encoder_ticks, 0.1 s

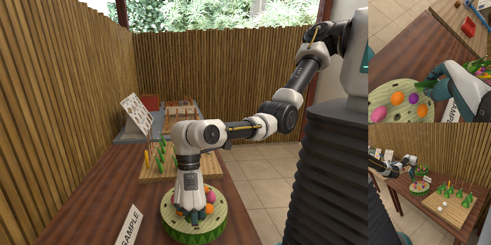R joints 42 -3 58 16 -88 -58, 573 -171 92, -13 -24 -96, 48 83 -27, 9, tips 15 33 124, 24 56 126, 6 58 125, -10 43 56, -22 42 51. Torso joints 448. Base. Camera 788 150 493, -48 -81 -33, -85 52 -4
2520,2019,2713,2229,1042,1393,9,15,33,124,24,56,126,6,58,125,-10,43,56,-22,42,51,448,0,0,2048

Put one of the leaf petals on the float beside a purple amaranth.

2520,2019,2713,2229,1044,1398,0,16,45,121,22,50,124,6,53,123,-10,43,55,-22,41,51,448,0,0,2048
